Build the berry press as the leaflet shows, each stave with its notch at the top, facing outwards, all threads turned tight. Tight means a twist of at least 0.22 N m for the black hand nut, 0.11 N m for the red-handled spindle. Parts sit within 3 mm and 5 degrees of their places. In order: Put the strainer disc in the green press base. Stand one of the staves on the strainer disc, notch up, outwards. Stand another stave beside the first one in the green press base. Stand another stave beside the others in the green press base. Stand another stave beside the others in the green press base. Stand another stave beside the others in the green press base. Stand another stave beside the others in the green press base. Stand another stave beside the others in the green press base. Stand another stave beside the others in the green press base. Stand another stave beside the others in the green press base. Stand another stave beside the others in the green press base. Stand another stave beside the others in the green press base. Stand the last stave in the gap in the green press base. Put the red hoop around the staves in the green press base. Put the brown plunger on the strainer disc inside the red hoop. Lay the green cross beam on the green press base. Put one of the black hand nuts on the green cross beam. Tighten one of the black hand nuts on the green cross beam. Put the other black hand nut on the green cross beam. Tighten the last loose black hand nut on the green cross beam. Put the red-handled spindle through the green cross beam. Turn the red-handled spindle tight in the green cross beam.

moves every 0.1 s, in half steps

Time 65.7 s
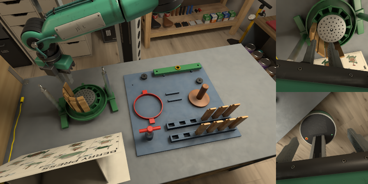C555 R403590417500600500405500531110e318547450 L428620346499600500598501480033e518545367

L628486464500528500500e608488505
L634494463500534500500e608498510
L634496463501538499500
L630500465501538499500
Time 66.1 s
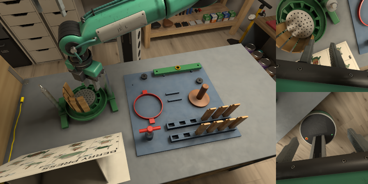C555 R404590417500600500405500531110e318547450 L456619338499600500590501457034e543544369

L630502465500538500500e596506527
L631504464500538500500e588502530
L633504462499540499500
L631506464499540499500
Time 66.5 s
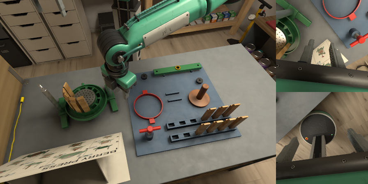C555 R404590416500600500405500531110e318547450 L484620329499600500574501433034e564545376

L631510464500538500500
L630510462500538500500e563510536
L631510464499540499500e554508533
L628510464499540499500e546508534
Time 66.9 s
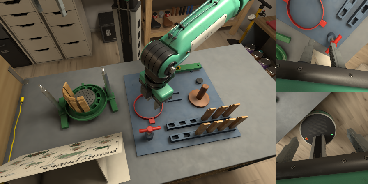C555 R404590416500600500405500531110e318547450 L513622321499600500552501414034e579547385

L630512465500538500500e540508531
L627512465500536500500
L626512464499536499500
L616518468499528499500
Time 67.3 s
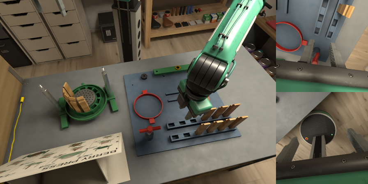C555 R404590416500600500405500531110e318547450 L541626312499600501526501404034e587550392

L603518472499516499500e509510508
L575516481499508499500e501504501
L544512490
L518506496
